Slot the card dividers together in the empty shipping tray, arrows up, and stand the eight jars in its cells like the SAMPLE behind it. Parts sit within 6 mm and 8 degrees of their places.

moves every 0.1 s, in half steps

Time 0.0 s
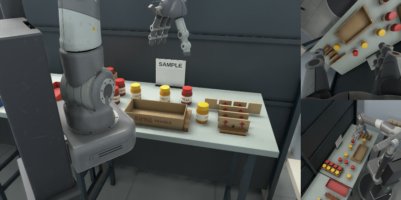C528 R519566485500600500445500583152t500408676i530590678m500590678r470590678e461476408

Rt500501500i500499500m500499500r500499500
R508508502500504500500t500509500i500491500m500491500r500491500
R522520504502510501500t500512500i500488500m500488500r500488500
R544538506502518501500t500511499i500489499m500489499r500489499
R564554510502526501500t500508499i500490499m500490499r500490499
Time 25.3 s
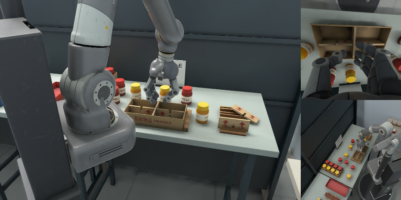C528 R511621481489599503405489528024t500475676i530522678m500522678r470522678e476480428

R587472469500548500500
R599486467500560500500
R600496465498564499500
R600500465498566499500
R600500465498566499500
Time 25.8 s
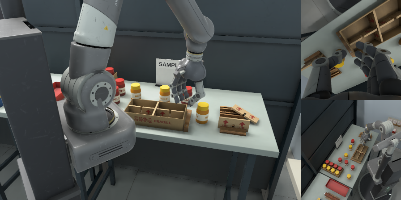C528 R535619473492599508432489572024t500475676i530522678m500522678r470522678e483481427

R602500466499564497500
R599502467499564497500
R599500467501564498500e534520521
R599500467501564498500e538522523
R599502467498564499500e542526523
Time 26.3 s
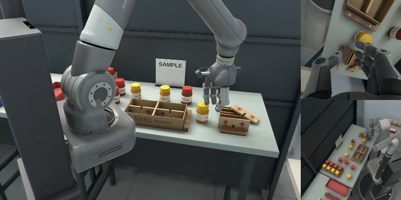C528 R566619462499599510494490599024t500475676i530522678m500523678r470523678e493486431

R597506466498562499500
R585514473499546497500
R567518478499526497500
R543520486501512498500
R521518493
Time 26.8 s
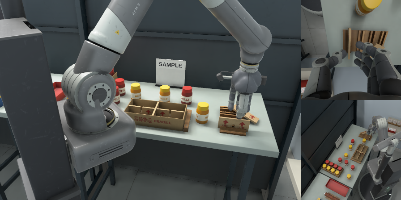C528 R585623456502600510525490596024t500475676i530522678m500522678r470523678e505494436

R506512496
R500508500
hold
hold
hold
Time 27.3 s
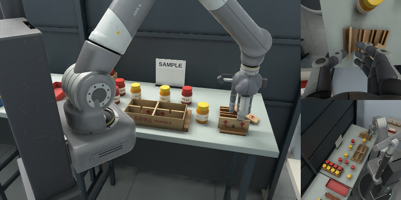C528 R585625456502599510524490597024t500475676i530522678m500523678r470523678e507495436

R499512502t500504500i500495500m500495500r500496500
R499526502m500494500r500495500
R500530500t500504500i500494500r500495500
R500526500t500504500i500494500m500494500r500495500
R498520499t500504500i500494500m500494500r500495500
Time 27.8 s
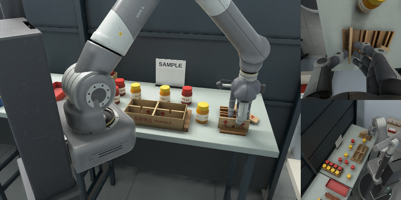C528 R585630456502599510524490597014t500479676i530516678m500517678r470517678e509498437

R500512500t500504500i500494500m500494500r500495500
Rt500504500i500494500m500494500r500495500
Rt500504500i500494500m500494500r500495500
Rt500504500r500495500
Rt500501500i500498499m500498499r500498500
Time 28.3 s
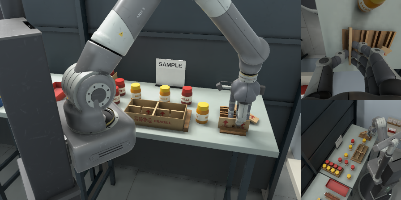C528 R585632456503599510524490597004t500483676i530509679m500510679r470511679e510498438

Rt500505498i500497498m500497498r500499499
Rt500509496i500495497m500495497r500497498
Rt500512494i500494497m500493497r500495497
R500496500t500512495
R500480500
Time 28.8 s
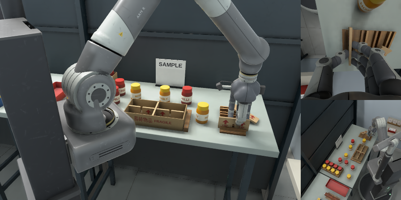C528 R585632456502599510524490597002t500484675i530509678m500509678r470510678e510498438

R498458499i500493497m500493497
R495428502
R487408504499496502500
R465416512498478499500e445462481
R441438520499460497500
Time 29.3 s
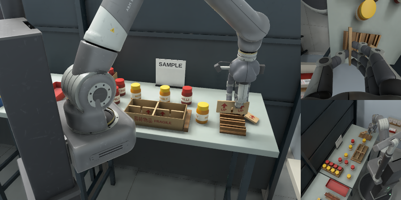C528 R580611458503599510513490599002t500484675i530508678m500509678r470510678e499490433

R424468527499446497500
R414490529499438497500
R411500531501434498500
R411498531501432498500
R412498530501434498500
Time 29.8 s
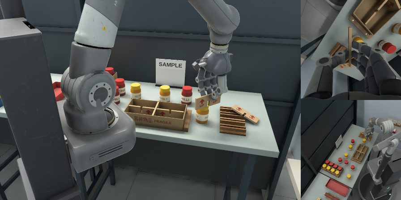C528 R556608466500599511453490588002t500484675i530508678m500509678r470510678e485482425

R412500530501434498500
R411500531503434499500
R411500531503436499500
R412502530503436499500
R414504529504436502500
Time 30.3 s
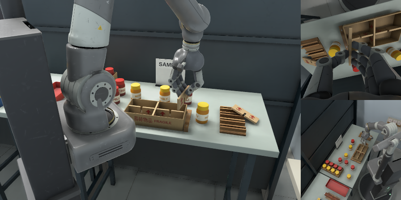C528 R531609475495599511410491543002t500484675i530508678m500509678r470510678e475478419

R427516526504448502500
R443530521502466501500
R465532512500484500500i500494498
R487526504
R496518500501500503500
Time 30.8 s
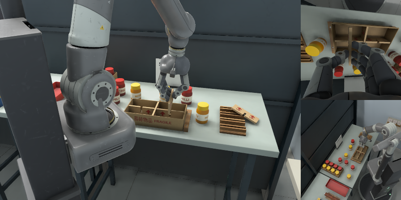C528 R520616478492599510403490522002t500484675i530508678m500509678r470510677e474478421

R500510500
hold
hold
hold
R498504499498502499500
R498508499498506499500
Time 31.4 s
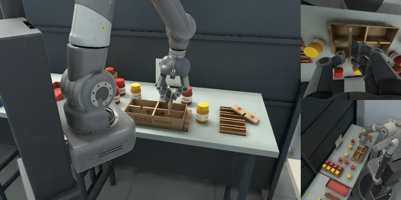C528 R520617478492599510403490522002t500484675i530508678m500509678r470510677e475479422

R498510499
R499510497
R499508497
R499506497
R500508500495500502500
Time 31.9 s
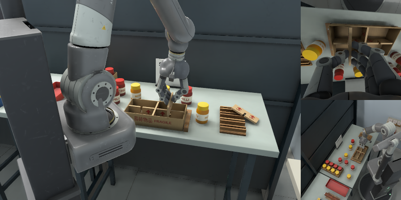C528 R520619478492599510404490524002t500484675i530508678m500509678r470510677e476479423

R502510505488500501500
R503514508488500501500
R501520507490500502500
R501526503
R500532500
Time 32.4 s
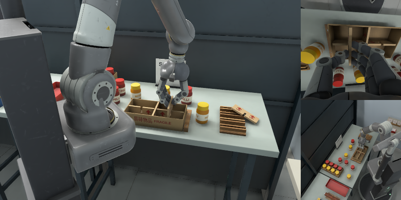C528 R520623479490600502404490525002t500484675i530508678m500509678r470510678e481482430

R498534499
R500532500e512510521
R500528500e510510521
R500524500
R500518500
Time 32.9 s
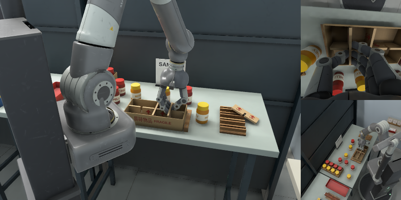C528 R520632479490600501404490525002t500484675i530508678m500509678r470511678e484485435

R500512500
hold
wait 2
Rt500506498i500497499m500497499r500497499
Rt500499500i500499500m500499500r500499500
Rt500498500i500502500m500501500r500502500
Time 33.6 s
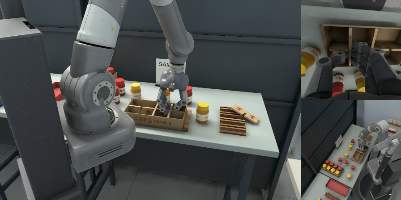C528 R520633479491600502404490525003t500483676i530509678m500510678r470511678e485485436

Rt500497500i500503500m500503500r500503500
Rt500497500i500504500m500504500r500504500
R502496501t500492500i500512500m500512500r500509500
R500478500t500492500i500512500r500509500
R503458499
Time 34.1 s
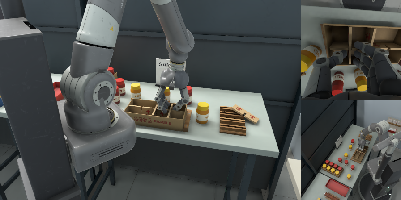C528 R520630479491600502404490525022t500475676i530520678m500520678r470520678e484484435

R514440498500502500500
R532432498499510502500t500501500
R563450495496530503500
R590476494493550501500
R606492494492562503500
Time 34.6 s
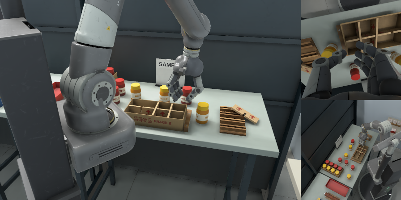C528 R536618478490599501415491551024t500475676i530523678m500522678r470522678e483483431

R608498494492564503500
R608500489492564503500
R607502491494564504500e552536539
R609502492494564504500
R609500492494562504500
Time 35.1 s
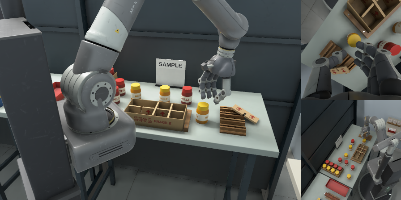C528 R566618476486599501461493592024t500475676i530523678m500522678r470522678e499493441

R610500490496562504500
R608500489497564505500
R607502491497564505500
R607504491498562504500
R606512490500562504500
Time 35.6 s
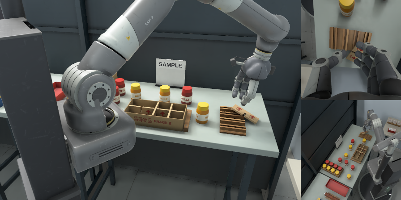C528 R593618473483598506516496599024t500475676i530523678m500522678r470522678e518509446

R600522492502560505500
R581538494501538503500
R558548495502514501500
R530542497
R512530499e506520505
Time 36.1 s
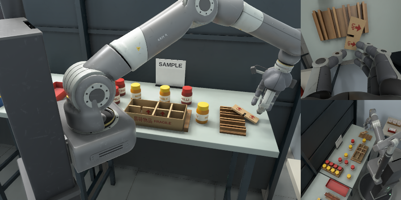C528 R613628471482598512545497589024t500475676i530523678m500522678r470522678e533528445

R502516501
R499508502
hold
hold
hold
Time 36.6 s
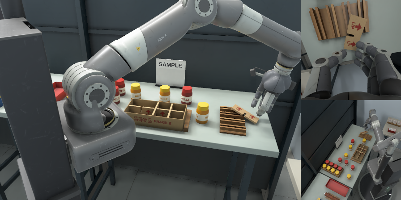C528 R613630472483598512544497590024t500475676i530523678m500522678r470522678e533529446

Rr500501501
Rt500490504i500514504m500510503r500516505
Rt500471508i500547505m500532506r500550505
Rt500446504i500577493m500554503r500582491
Rt500442497i500583477m500555497r500583476
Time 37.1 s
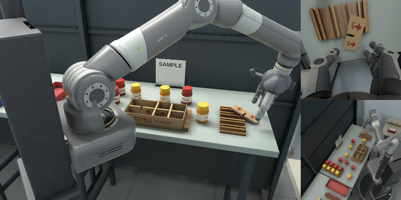C528 R613630472483598512544496590096t500442683i530579681m500561685r470583681e533529446

Rt500458494i500558475m500540493
Ri500530482
Rt500488496i500512490r500511491
Rt500492497
Rt500500498i500502498m500496500
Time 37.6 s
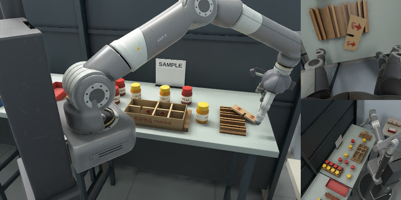C528 R613630472483598512544496590152t500408676i530621661m500590678r470624657e533529446

R498502499t500511499m500488500
R498504499m500488500
R499504502500502500500t500511500m500489500
R497506501500504500500t500508500m500489500
R497508501500504500500t500507500m500489500
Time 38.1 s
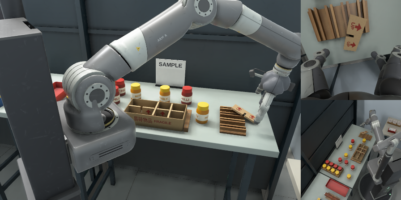C528 R612631472483598513546496589129t500422676i530622659m500574678r470624657e533529446

R497508501500504500500t500506500m500489500
R497510501500506500500t500506500m500489500
R497512501500506500500t500507500m500489500
R496512500501506498500t500508499m500488500
R496514500501506498500t500508499m500488500
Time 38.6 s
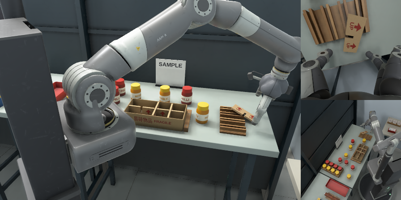C528 R611635472484598514551496586099t500433676i530622659m500555678r470624657e533529447

R496512500500506500500t500509499m500488498
R497512501500506500500t500509500m500488493
R497512501500506500500t500509500m500488487
R495512502500506500500t500510500m500495492
R496512503t500510500m500497493
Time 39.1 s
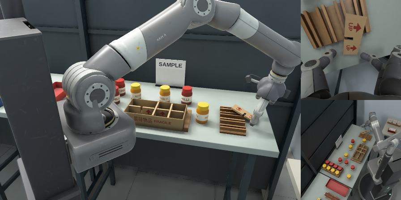C528 R611638472485598515555496583072t500443676i530622659m500538668r470624657e532529448

R497510501500504500500t500510497
R497508501500504500500t500512490m500499498
R497506501498504499500t500510490m500499500
R497504501t500503501i500501499m500496499r500498502
R500504500500502500500t500498502i500502498m500500499r500501500
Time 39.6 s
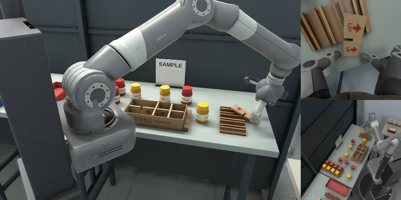C528 R610640473485598514558497581055t500457670i530622660m500536665r470624657e532529449

Rt500502495m500501500
R500500500t500503497m500499500r500499500
Rt500501496m500501501r500499500
Rt500501496i500505496r500502498
hold
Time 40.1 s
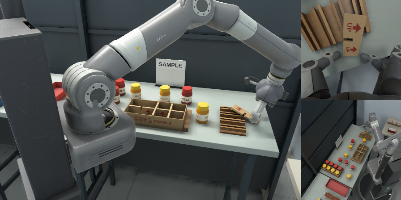C528 R610640473485598515558496581054t500460666i530622660m500537665r470620661e532530449

R499506502497500501500i500503497m500501500r500505496
R497512505496500500500r500504496
R497516505496500500500r500502498
R498514504496500500500
R499512502496500500500
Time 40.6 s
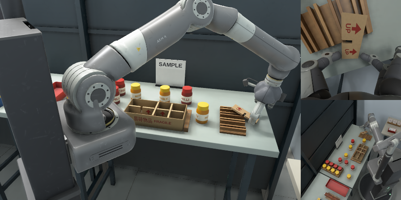C528 R610643474485598511558500581054t500460662i530625657m500538665r470625657e532532451

R498510504497500501500
R499506502497500501500
R500502500
hold
hold
Rt500505495m500495495
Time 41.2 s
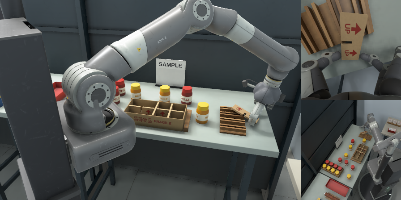C528 R609645474485598509558501581054t500460662i530625657m500538665r470625657e532534452

hold
Rt500504496
Rt500499501m500501500
Rt500499503i500498502m500498500r500497502
Rt500500503i500493506m500497500r500493506
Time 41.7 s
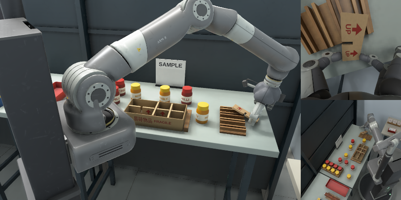C528 R609644474485598510558501581047t500463660i530624657m500533661r470623658e532533452

Rm500495498r500493506
Rt500504497i500492506m500494498r500493506
Rt500504496i500492506r500492506
Rt500504496i500492506r500493505
R500500500t500504497i500492505m500494498r500493505
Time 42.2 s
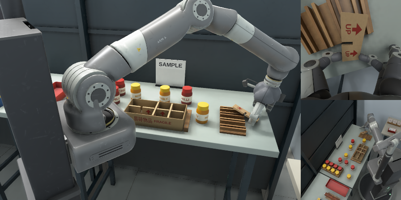C528 R609644474485598510558501581044t500464658i530613666m500532660r470615665e532533452

R500498500i500492505m500493497r500492505
R500494500t500504499i500492505m500492497r500492505
R498490499t500506499i500492505m500490497r500492505
R498488499i500492504r500492505
R500484500r500492505
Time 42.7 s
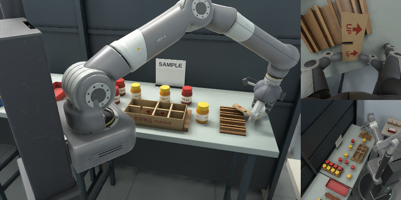C528 R609642474485598510558501581043t500466657i530600674m500532661r470604672e532532451

R500480500500498500500t500505499i500496502m500489496r500492504
R497476501502494496500i500496502
R496476500503490490500
R495476497504484487500r500496501
R495480497506478483500
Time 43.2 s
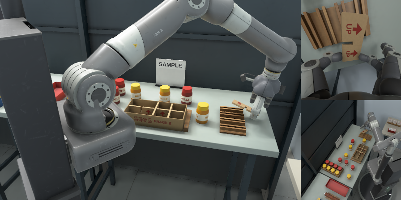C528 R609636474492599511550494587043t500466658i530595676m500532661r470596676e528525450

R493484496509474478500
R491490496510474476500
R491492496511476479500e474456480
R495496497511480483500
R497498496509484487500
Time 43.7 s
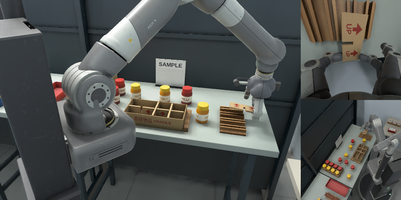C528 R607634474507598520528479594043t500466658i530595676m500532661r470594676e521512445

R497498496504490491500
hold
hold
hold
Rt500504500m500489495
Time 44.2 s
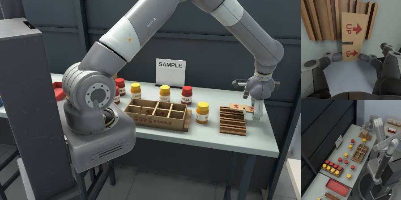C528 R607634473510597522523476594043t500466658i530595676m500532661r470594676e520510443

R500502500503500499500
R498506499508500497500
R498512499514500494500
R497516496519500489500
R497518496520500487500
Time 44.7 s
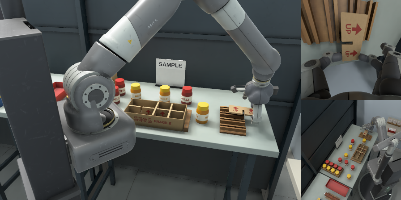C528 R607637473515593533521464591043t500465659i530595676m500532661r470594676e522508437

R497520496519502489500
R496520498515502492500
R498516499510500494500
R498510499506500496500
R498508499
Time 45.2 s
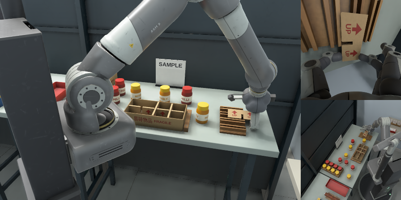C528 R606641473521588542519454587043t500465659i530595676m500532661r470594676e526508427

R500506500
R500504500
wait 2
Rt500502499m500494497
Rt500499500m500499500
Rt500499502m500502500
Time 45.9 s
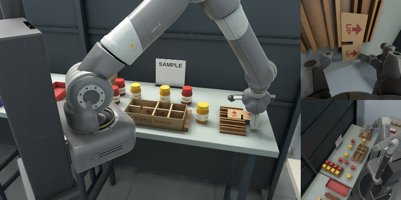C528 R606641473521588542519454587044t500465658i530595676m500532661r470594676e526508427

Rt500497505m500503500
Rt500496507m500504502
Rt500490512i500508496m500510511r500509496
Rt500485515i500517491m500507513r500519490
Ri500519489r500518490
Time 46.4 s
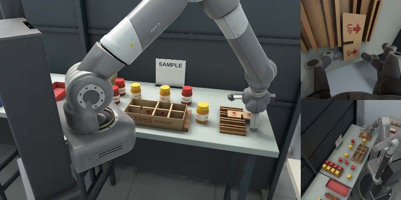C528 R606641473521588542519454587055t500462667i530599675m500540668r470599674e526508427

Rt500488508i500516489m500503506r500516490
Rt500489503i500513490r500513491
Rt500486502i500510492r500511492
Rt500488500i500507494
Rt500486500i500504497r500503497
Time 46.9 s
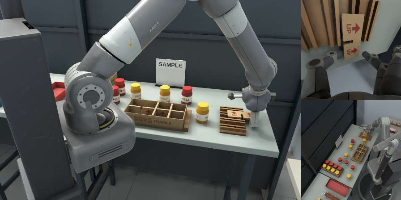C528 R606639473521589541520455587057t500465672i530622659m500545676r470623659e525507427

Rt500484501
R501514498t500481502i500501499r500502498
Rt500480503r500504496
R502510496t500479504r500504496
R500508496t500477504
